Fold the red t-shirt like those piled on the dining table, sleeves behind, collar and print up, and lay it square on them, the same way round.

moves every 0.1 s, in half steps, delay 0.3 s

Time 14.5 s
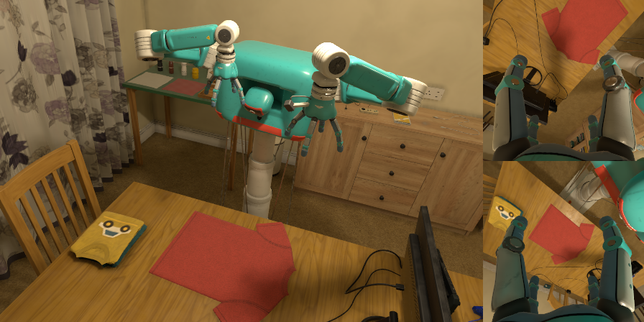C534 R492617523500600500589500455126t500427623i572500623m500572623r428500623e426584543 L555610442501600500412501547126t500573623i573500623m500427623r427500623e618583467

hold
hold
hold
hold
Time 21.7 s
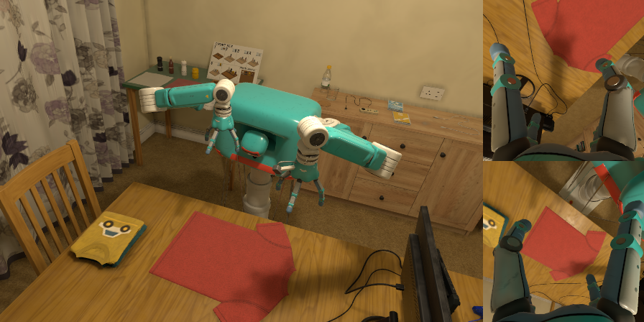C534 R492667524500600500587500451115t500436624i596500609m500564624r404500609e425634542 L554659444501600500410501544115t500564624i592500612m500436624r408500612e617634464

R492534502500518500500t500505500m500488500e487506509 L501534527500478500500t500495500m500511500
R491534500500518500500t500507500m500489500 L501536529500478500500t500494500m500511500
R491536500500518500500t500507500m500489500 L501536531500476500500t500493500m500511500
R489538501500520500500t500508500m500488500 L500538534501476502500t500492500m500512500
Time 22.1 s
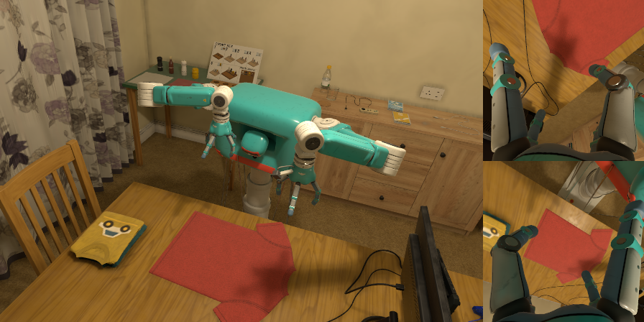C534 R490673524500600500582500442094t500444623i596500608m500552623r404500608e422630546 L554665449501600500405501532094t500555624i592500612m500448623r408500612e621634465

R489540501500520500500t500508500m500488500 L500542534501476502500t500492500m500512500
R489540501500520500500t500508500m500488500 L502542533500474500500t500492500m500512500
R489542501500522500500t500511500m500487500 L502544535500474500500t500491500m500513500
R488544502500522500500t500512500m500488500 L501544536500472500500t500488500m500512500
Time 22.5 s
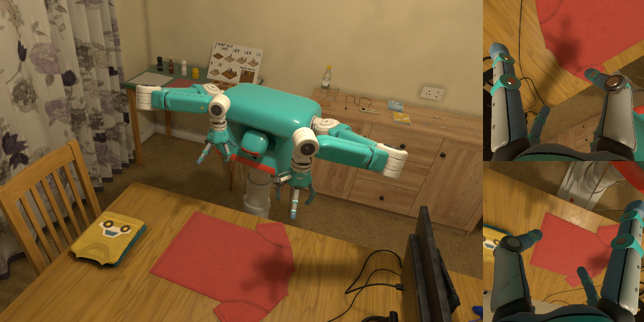C534 R488681524500600500573500431074t500452623i596500608m500540623r404500608e420634546 L554674455500600500401500515074t500548624i592500612m500460624r408500612e624636466

R488544502500522500500t500512500m500494500 L500546538500472500500t500487500m500506500
R488544502498524501500t500512500m500495500 L500546538500472500500t500487499m500505499
R489546501498524501500t500506500m500496499e488538504 L500548538500472500500m500503499
R489546501500522500500t500508497i499500501m500485494r501500501e487544505 L500548538500472500500t500492497i503500497m500515494r497500498
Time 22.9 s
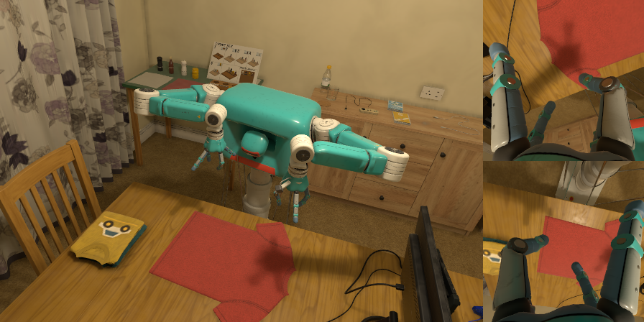C534 R485691524500600500561500421048t500464623i596500608m500526624r404500608e417640547 L554684463500600500400500496049t500537624i592500612m500474624r408500612e626639466

R487546500500522500500t500505500i499500500m500499500r501500500 L500550538500470500500t500496500i504500496m500501500r496500496
R487546500500524500500t500507498m500492497 L500550538500470500500t500494498i503500497m500508497r497500497
R488548502500524500500t500498501m500506502 L503550539500470500500t500502501i504500496m500494502r498500498
R488548502500524500500t500500501i503500497r497500497 L502550538500470500500t500499500m500500501
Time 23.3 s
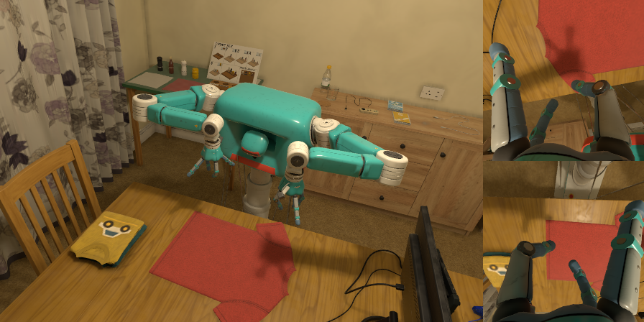C534 R483701523500600500546500411030t500475623i596500609m500519622r404500609e415647548 L554694471500600500403500475030t500524622i592500612m500480622r407500612e626643465

R487546500500524500500i503500497r497500497 L502550538500470500500t500500501m500495502r499500499
R488546499498524501500 L502550538500472500500t500499501
R489546501498524501500 L502548538498472501500
R488546502500522500500 L505548536498470501500
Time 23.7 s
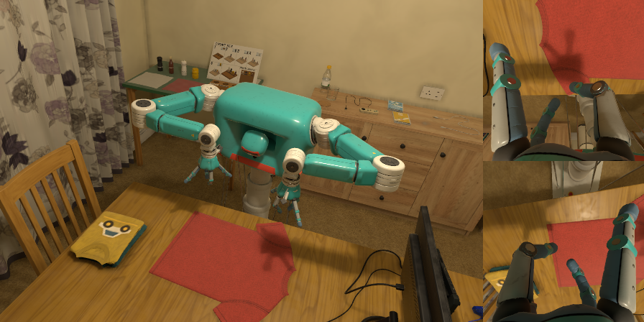C534 R480712523500600500530500405026t500478623i593500612m500517622r407500612e413654550 L554706479501600500411501454026t500522622i592500612m500483622r404500609e625648464

R487544500500522500500 L505548536500472500500e493530495
R488544499500522500500i505500495r495500495 L507548535500472500500
R489544501500522500500 L507546535500472500500
R489542501500522500500 L507546535500474500500
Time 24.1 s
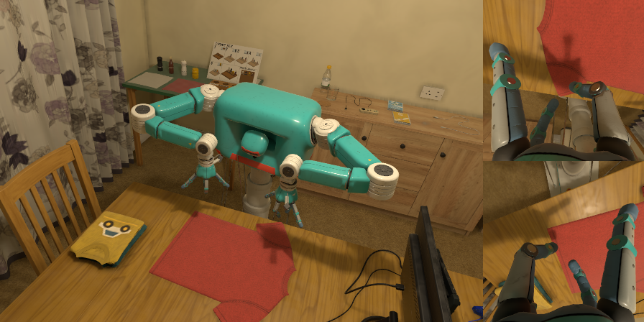C534 R477722523500600500513500401028t500479623i592500612m500520623r408500612e412661552 L554717486500600500423500436027t500521623i592500612m500480623r404500608e622655463

R491534500498518501500i503500497r497500497 L507540530500478500500e496554505
R492526502498514501500i503500497r497500497 L506530524500484500500e505572513
R494520501500512500500 L502524521498490501500e510614531
R494520501500512500500 L502524521498488501500e516660560
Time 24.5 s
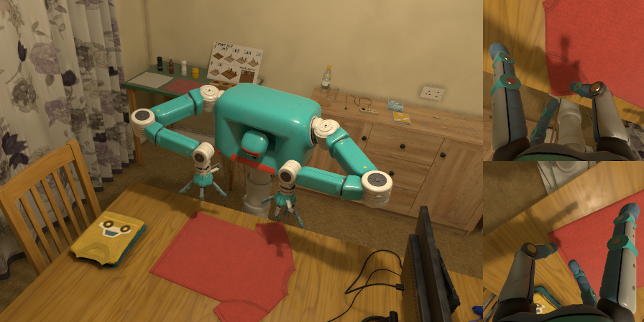C534 R474732523500600500496500400028t500479623i593500611m500520623r407500611e411667555 L555727494500600500437500422027t500521623i592500612m500480623r404500608e620663463

R494526501500514500500 L506532524500482500500e515684594
R494532501500516500500 L509540529500480500500e511666612
R492534502500516500500 L510544536500484500500e507628607
R491532500500516500500 L510542536500488500500e509578581
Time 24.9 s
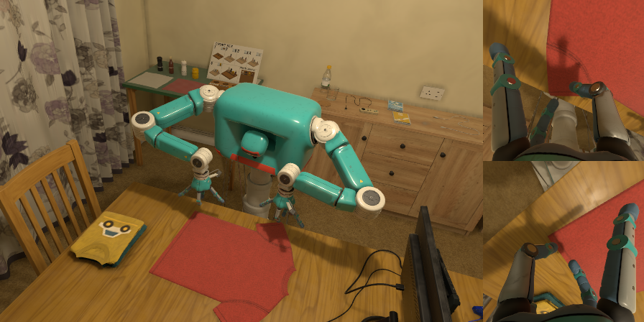C534 R473738523500600500486500401028t500479623i593500612m500520623r407500612e410671556 L556734499500600500446500416027t500521623i592500612m500480623r404500608e622687469

R491530500500516500500 L510540536498490501500e514542556
R494528501498514501500 L511538533497492499500e518514529
R494526501498514501500 L510536531500492500500e518498509
R494522501500512500500 L509532527500494500500e514490497
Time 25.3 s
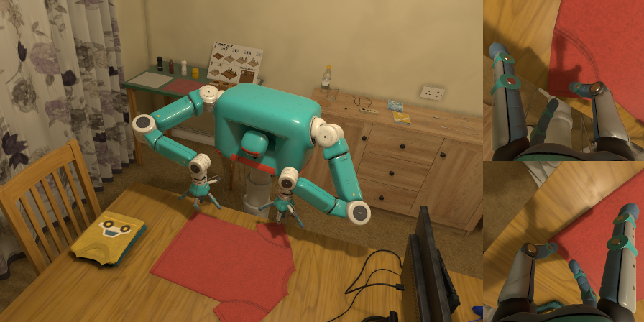C534 R471745523500600500474500403028t500479623i593500612m500520623r407500612e410676558 L558743505500600501458501409027t500521623i592500612m500480623r404500608e624714490

R496512502 L507520517500496500500e507494496
Le504496498
R500498500
hold
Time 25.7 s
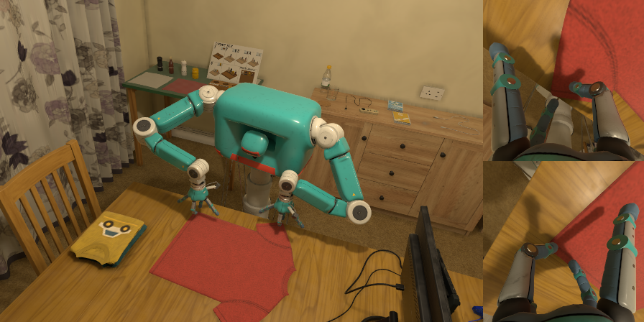C534 R469751523500600500465500406028t500479623i593500612m500520623r407500612e411680560 L560751512500600500463500407027t500521623i592500612m500480623r404500608e628715494

hold
hold
R501494502 L501496502
hold
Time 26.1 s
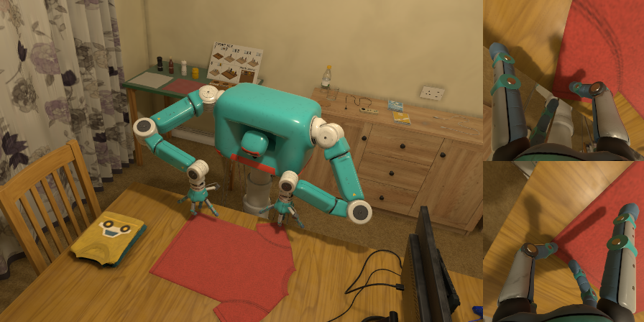C534 R469752523500600500464500407028t500479623i593500612m500520623r407500612e411680560 L560752512500600500463500407027t500521623i592500612m500480623r404500608e628715494

hold
hold
R500502500 L498502501
R500508500 L498508501e500492491
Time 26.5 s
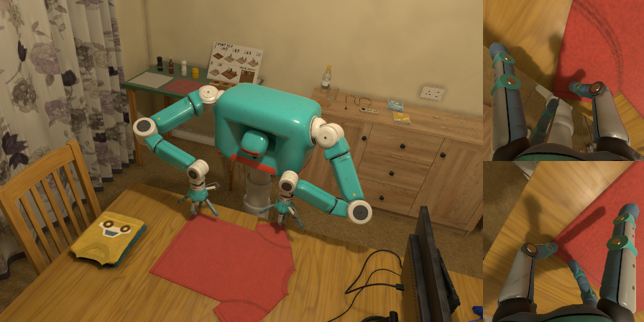C534 R469752523500600500464500407028t500479623i593500612m500520623r407500612e410680560 L560752512500600500463500407027t500521623i592500612m500480623r404500608e628715494

R500514500 L499514503e500488487
R500518500 L498516501e501490488
R499518503 L498518501e500492491
R499518503 L498518501e500492491
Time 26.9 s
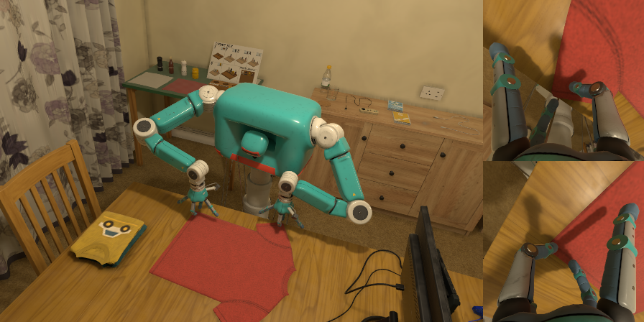C534 R469753523500600500464500407028t500479623i593500612m500520623r407500612e411680560 L560753512500600500463500407027t500521623i592500612m500480623r404500608e628714493

R498516501 L499516503e500492491
R498512501 L499512503e498494492
Le499496494
Rm500501501 L500500500
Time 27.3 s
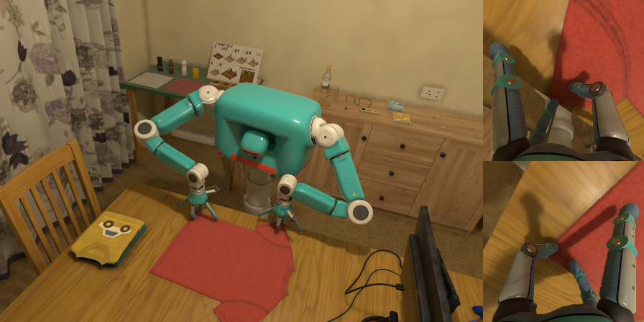C534 R469757523500600500464500407028t500479623i593500612m500520623r407500612e411683561 L559757512500600500463500407027t500521623i592500612m500480623r404500608e628712491

Lm500499500
Rm500501501
Rt500504500m500498501 Lt500496500m500504500
R500502500t500505500m500496501 L500498500t500495500
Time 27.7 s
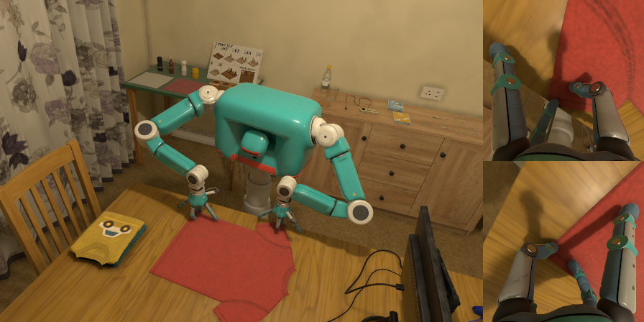C534 R469758523500600500464500407027t500479623i593500612m500520622r407500612e412683561 L559759513500600500463500407027t500521623i592500612m500480623r404500608e628711489

R499502498t500505500 L499498498
R499502498t500505500m500496500 Lt500495500m500505500
Rt500505500m500496500 L498500496t500495500
R500502500t500505500m500496500 Lt500495500m500505500
R499502498t500505500m500496501 L499498498t500495500m500505500
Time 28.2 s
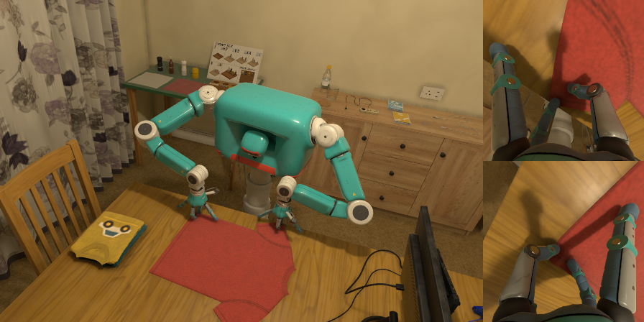C534 R469758522500600500464500407020t500484623i593500612m500517623r407500612e412683561 L559759512500600500463500407021t500517623i592500612m500483623r404500608e628711489

R498502496t500505500m500496501 L499498498t500495500m500505500
Rt500504500m500496500 L500500496t500495500m500505500
R498500501t500505500m500496500 Lt500495500m500505500
R497500499t500505500m500496500 L499500498t500495500m500505500
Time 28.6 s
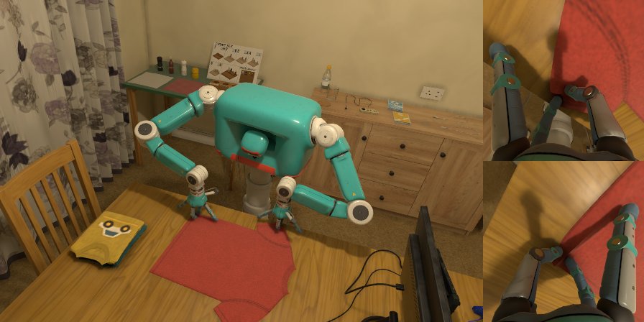C534 R468758522500600500464500407009t500490623i593500612m500512623r407500612e412683560 L559759512500600500463500407011t500511623i592500612m500487623r404500608e627711489

Rt500505500 L499500498t500495500m500505500
R499502498t500501499m500495500 L499500498t500494499m500507501
R499502498m500494500 Lt500496499m500506500
Rt500504498m500496499 L499502498t500486492i503500497m500519488r502500502
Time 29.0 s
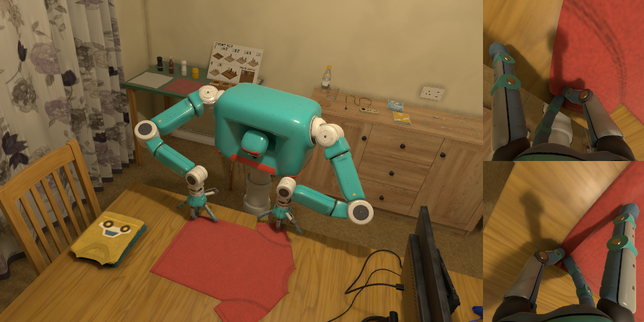C534 R468758521500600500464500407002t500494624i593500612m500509623r407500612e412683560 L559759511500600500463500407001t500506624i592500612m500492624r404500608e627711489

Rt500515492i502500498m500485490r498500498 Lt500476483i501500500m500531474r504500503
Rt500525484i499500500m500474478r501500500 Lt500470476i498500502m500538462r505500504
Rt500530477i497500502m500466467r503500502 Li496500503m500538463r505500504
Ri496500503r504500503 Lt500474479i495500504m500535466r505500504
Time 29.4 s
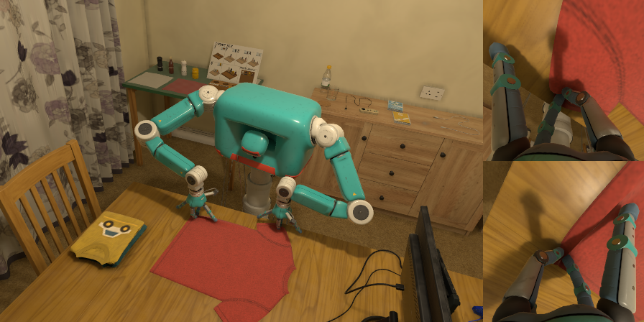C534 R468758521500600500464500407001t500492625i593500612m500506624r407500612e412683560 L559758511500600500463500407000t500506625i592500612m500494626r404500608e627711488

Ri497500502r503500502 Li495500504r505500504
R500498500i498500501r502500501 L500492500i495500503r506500504
R500490500504502498500 L499474498504500498500i497500502r506500504
R499482498505502497500i501500499r499500499 L500456496r506500504e488474468
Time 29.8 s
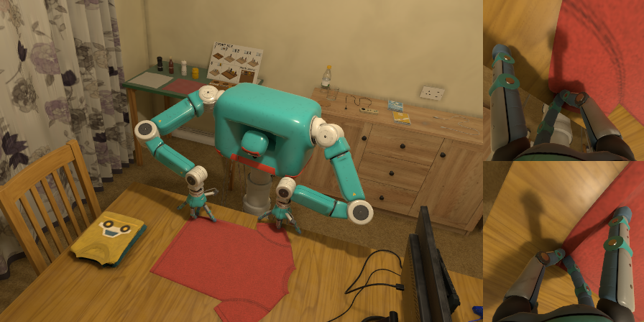C534 R468758521500600500464500407000t500494624i587500616m500507623r413500616e412683560 L558759511500600500463500407000t500502623i589500615m500496624r409500613e627711488

R498480496505500497500 L498452492504500498500t500475479i497500502r506500503e485464458
R498480496i503500498r497500498 L496456488505500497500r506500503e485466463
R498482496505500497500 L493460488505500497500i498500501r506500503e485464463
R497484495506500499500 L493460483505500497500t500488492m500522485e486460465
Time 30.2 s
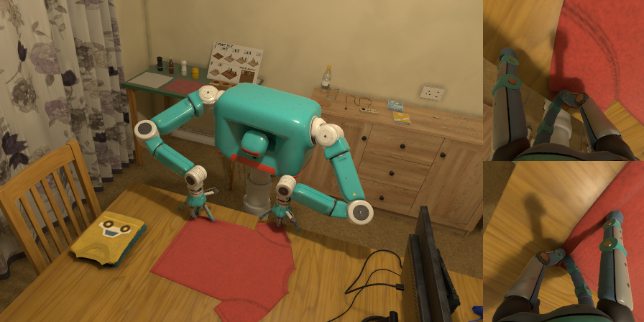C534 R468756521501600502463502407000t500494624i582500620m500507623r418500620e412682560 L558754510501600502463502407000t500501623i585500617m500495624r416500617e626708485

R496484493506500499500 L492460480i502500498r499500500e490466472
R498484492505500497500 L490462476504500500500i502500499r496500498e491474478
R497484490505500497500 L491464473506500499500t500489492i497500501m500520487r502500501e492472480
R496486488505500497500 L489466470505498497500t500493495i494500503m500514491r506500503e491460473
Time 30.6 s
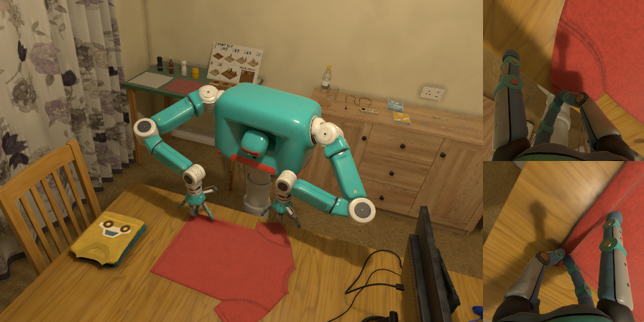C534 R467753519502600506464506407000t500494624i581500620m500507623r419500620e411680559 L557745507502600505463506407000t500501623i582500619m500495624r422500621e622700477

R496486488505500497500 L487468466505498497500t500497497m500509495r506500503e490452472
R496488488506500499500 L486470465505500497500t500499498m500505497r502500501
R495486487504500500500 L485472463i502500499r494500497
R496488488504500498500 L488478468504500498500i505500497m500505497r492500496
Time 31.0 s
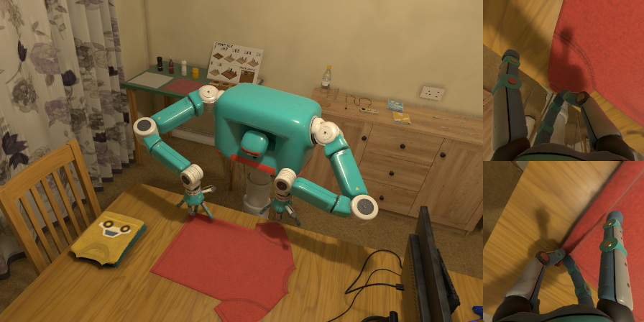C534 R467750517504599510464511407000t500494624i582500620m500507623r418500620e412678557 L555738501503600509464510407000t500503623i580500620m500495624r423500621e620693472

Rm500465468 L493488483i506500496r491500495
Li506500497m500505497r494500496
Li504500498r496500497
Lr497500498
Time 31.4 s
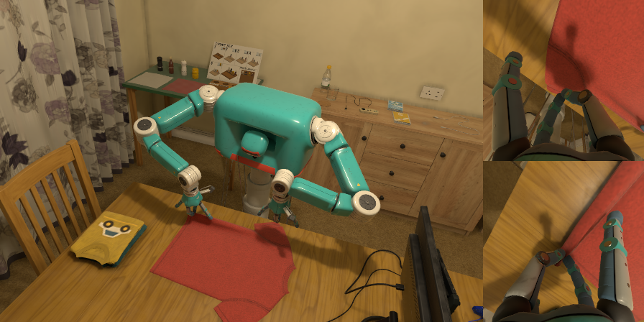C534 R466748515505599514464515408000t500494624i582500619m500507623r418500620e413677556 L552733494505599512464513408000t500505623i580500620m500495624r421500621e619687468

Lt500498498i501500499
hold
R499498503 Lm500504497
hold
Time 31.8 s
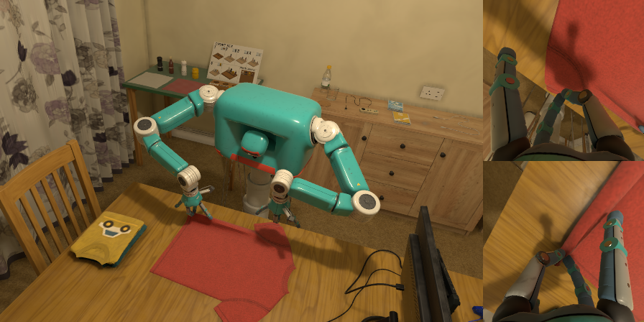C534 R465748514506599514464515408000t500494624i582500619m500507623r418500619e413677556 L552732493505599513464514408000t500505623i585500617m500495624r415500617e618687468

hold
R500498500
hold
hold
